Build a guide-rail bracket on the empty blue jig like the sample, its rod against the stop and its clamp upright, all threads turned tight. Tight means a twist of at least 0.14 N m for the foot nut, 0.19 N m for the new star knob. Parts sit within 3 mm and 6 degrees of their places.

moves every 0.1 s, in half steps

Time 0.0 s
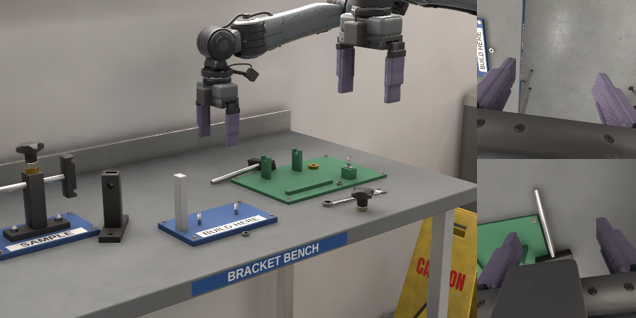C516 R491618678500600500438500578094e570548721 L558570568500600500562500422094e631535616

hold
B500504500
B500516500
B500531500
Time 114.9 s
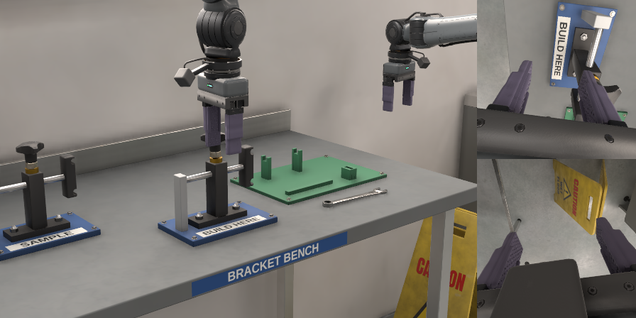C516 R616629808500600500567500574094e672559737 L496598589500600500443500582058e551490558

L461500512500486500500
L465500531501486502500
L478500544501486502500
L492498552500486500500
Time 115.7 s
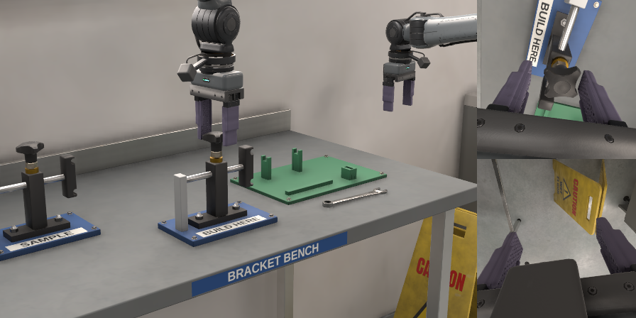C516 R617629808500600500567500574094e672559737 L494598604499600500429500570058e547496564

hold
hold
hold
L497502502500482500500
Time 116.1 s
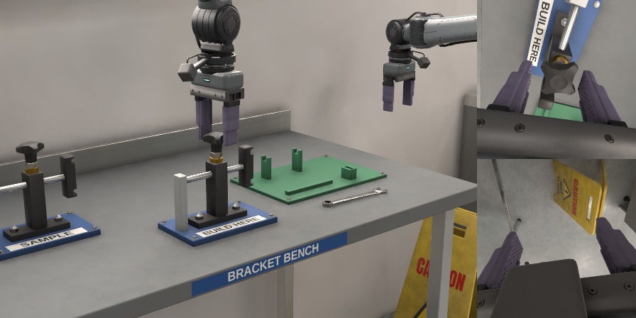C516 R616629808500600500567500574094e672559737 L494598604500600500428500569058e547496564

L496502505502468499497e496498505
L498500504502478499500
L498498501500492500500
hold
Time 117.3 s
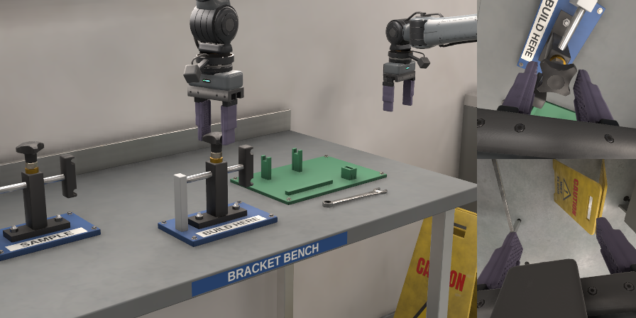C516 R616629808500600500567500574094e672559737 L493598605500600500419500558043e546496565

hold
L500500500500500500497
hold
L500500500500500500497
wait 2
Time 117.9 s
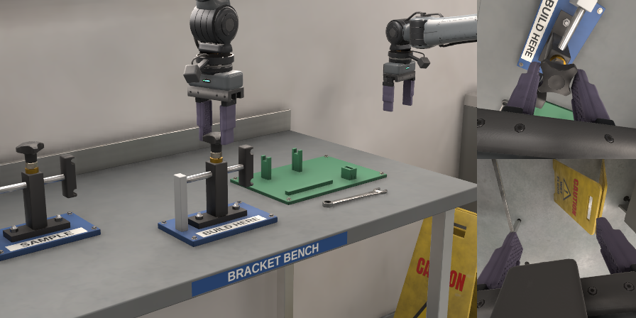C516 R616629808500600500567500574094e672559737 L493598605500600500419500558041e546496565

L500500500500508500500
L498500501500538500497
L498500501500572500500
L498500501500588500500
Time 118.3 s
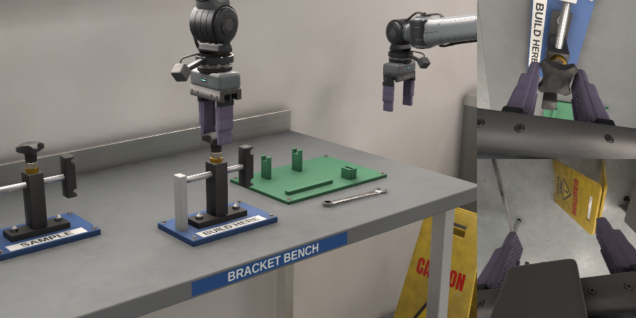C516 R616629808500600500567500574094e672559737 L493598605500600500445500584040e546496565

L498500501500590500500
L498500501500590500500
L498500501501590502500
L498500501501590502500
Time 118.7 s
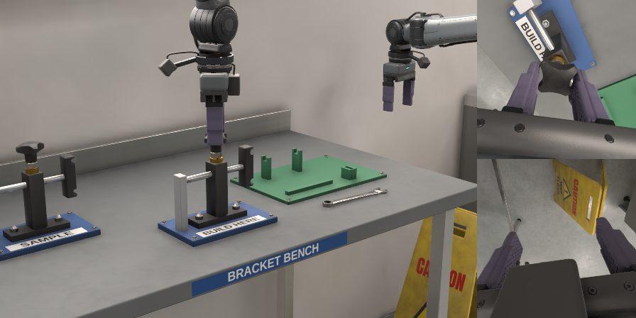C516 R616629808500600500567500574094e672559737 L493598605500600500510500600041e546496566

L500500500500590500500
L500498500500592500500
L500498500500586500500
L500498500500556500497
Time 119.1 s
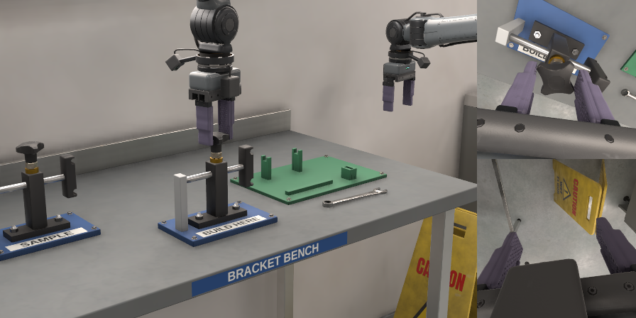C516 R617629808500600500567500574094e672559737 L493598605499600500564501576048e546496565

L500500500500524500497
hold
hold
hold
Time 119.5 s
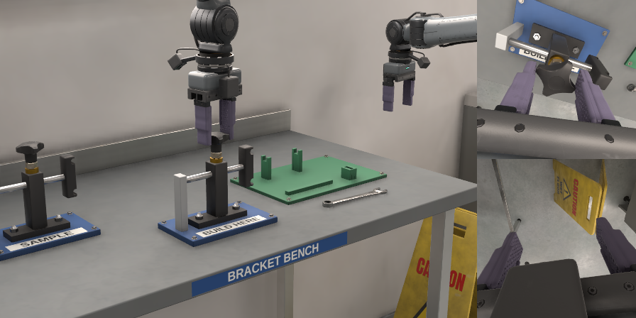C516 R616629808500600500567500574094e672559737 L493598605499600500568501573049e546496565

L500500500500504500507
hold
hold
L500500500500502500510
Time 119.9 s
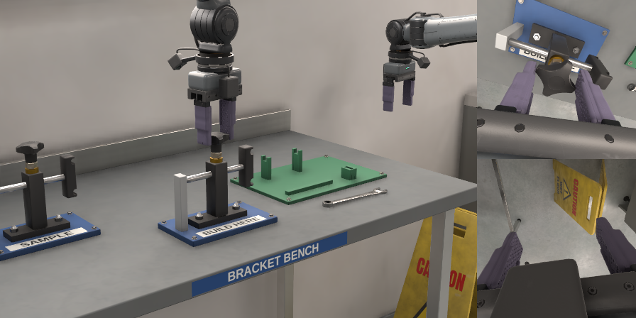C516 R616629808500600500567500574094e672559737 L493598605499600500568501573056e546496565

L500500500500502500509
hold
hold
hold
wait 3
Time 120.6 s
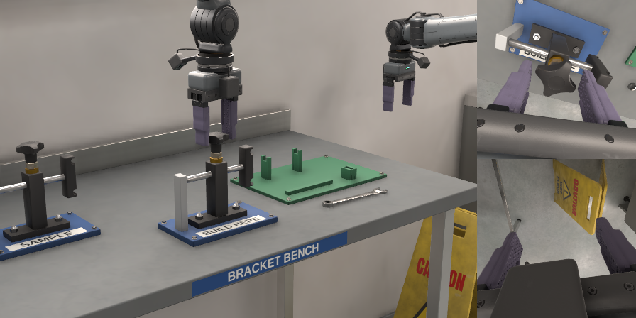C516 R616629808500600500567500574094e672559737 L493598605499600500569501572058e546496565

L500486500
L502470499500500500510
L505450501506500506500
L512438504512500512528
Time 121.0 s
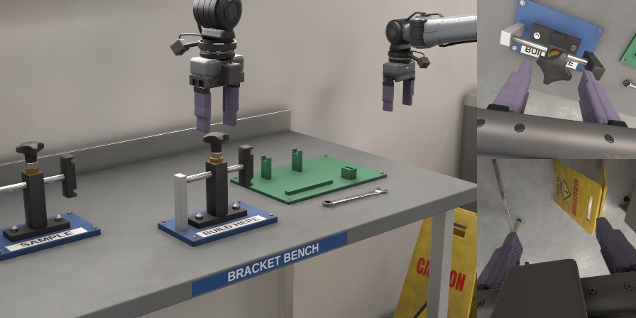C516 R616629808500600500567500574094e672559737 L494590605496600503569501572058e548493562

L519428505518500517500
L523426507522502522536
L523440507521500520500
L518458506516500514500
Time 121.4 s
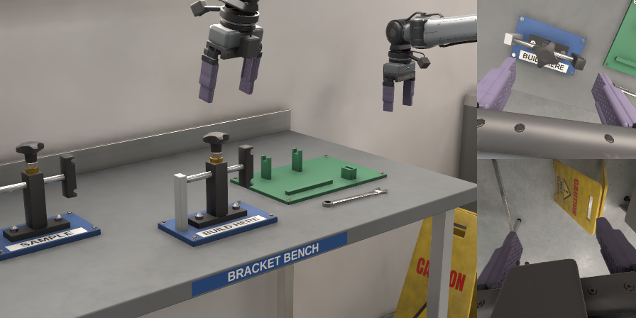C516 R616629808500600500567500574094e672559737 L499576606482597517569500572094e560480549

L509478504
hold
L499500503
hold
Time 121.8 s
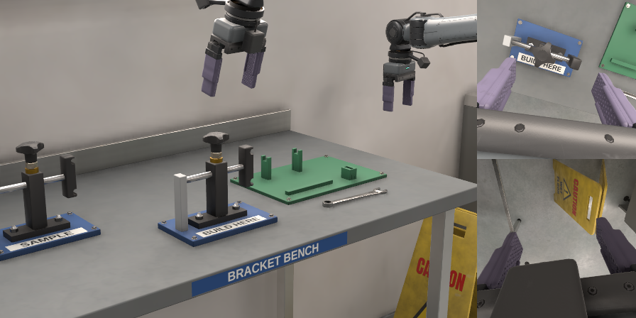C516 R616629808500600500567500574094e672559737 L499574607480596519569500572094e563478547

L500500500501500502500
hold
L499500498500500500500
hold
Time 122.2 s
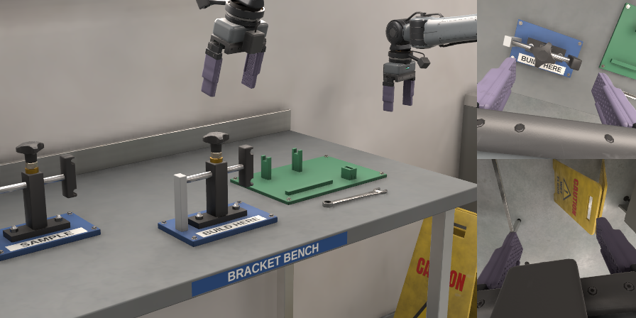C516 R616629808500600500567500574094e672559737 L499574607480596519569500572094e563477547

L500500500
hold
hold
hold
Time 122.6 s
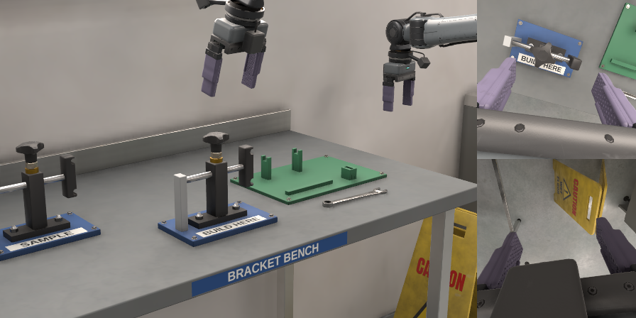C516 R616629808500600500567500574094e672559737 L499574607480596519569500572094e563477547

hold
hold
hold
hold
